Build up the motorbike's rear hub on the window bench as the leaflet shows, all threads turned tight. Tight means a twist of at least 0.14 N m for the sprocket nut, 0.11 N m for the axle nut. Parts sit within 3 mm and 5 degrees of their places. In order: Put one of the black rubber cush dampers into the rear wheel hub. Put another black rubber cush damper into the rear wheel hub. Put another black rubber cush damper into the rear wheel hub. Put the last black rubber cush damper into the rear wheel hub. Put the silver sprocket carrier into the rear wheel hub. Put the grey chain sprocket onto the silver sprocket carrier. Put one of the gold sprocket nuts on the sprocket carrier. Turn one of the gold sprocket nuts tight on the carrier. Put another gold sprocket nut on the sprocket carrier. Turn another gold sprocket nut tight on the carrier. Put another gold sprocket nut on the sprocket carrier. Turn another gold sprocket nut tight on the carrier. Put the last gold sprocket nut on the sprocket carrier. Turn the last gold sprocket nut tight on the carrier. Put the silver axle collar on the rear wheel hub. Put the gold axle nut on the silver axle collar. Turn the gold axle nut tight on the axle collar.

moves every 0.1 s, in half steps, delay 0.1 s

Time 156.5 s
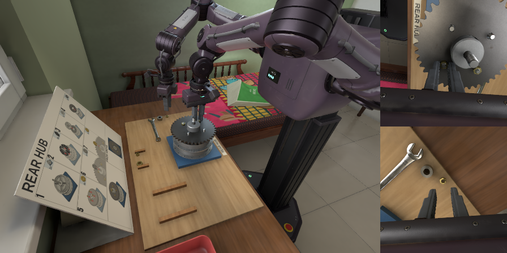C538 R472622444500600500524500597024e510524501 L505608401500600500412500452014e541513340

L504498500500526500500
L506498501500576500500
L506498499500574500500e508478515
L506498499500552500500
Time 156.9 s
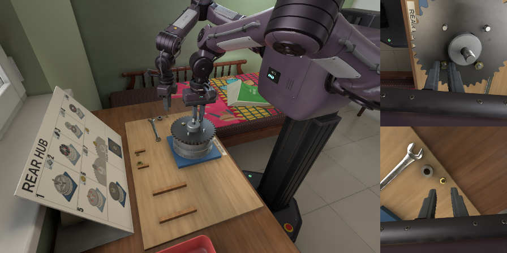C538 R472622444500600500524500597024e510524501 L505608401500600500401501487014e542511341

L504498500500540500500
L504498500500536500500
L504498500500534502500
L504498498500540502500
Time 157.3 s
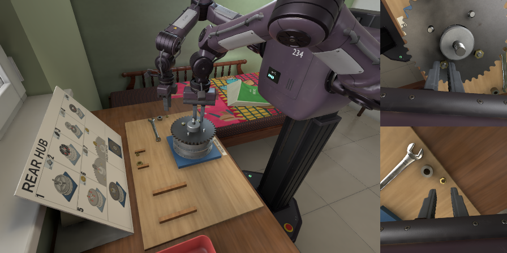C538 R472622444500600500524500597024e510524501 L506608401500600500401500516013e543508342

L506498497500566500500
L505498495500590500500e514474516
L505498495500574500500
L504498498500550502500
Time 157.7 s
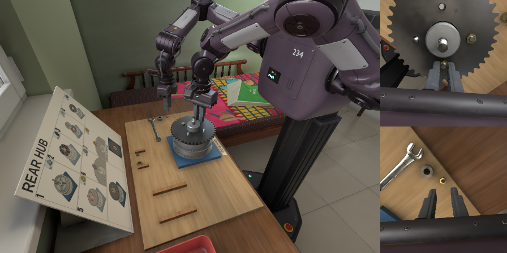C538 R473622444500600500524500597024e510524501 L507608401501600500423500564012e546504345

L502498500500490500500
hold
hold
hold
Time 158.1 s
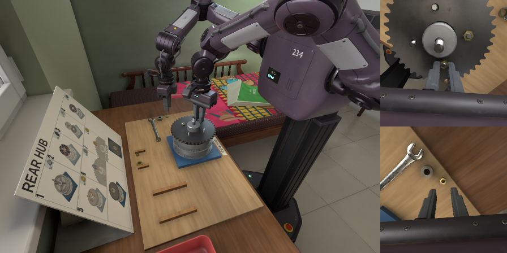C538 R472622444500600500524500597024e510524501 L506608401501600500421500561012e545505344

hold
L504498498500498500510
L504498498500498500506
hold
L504498498500500500500
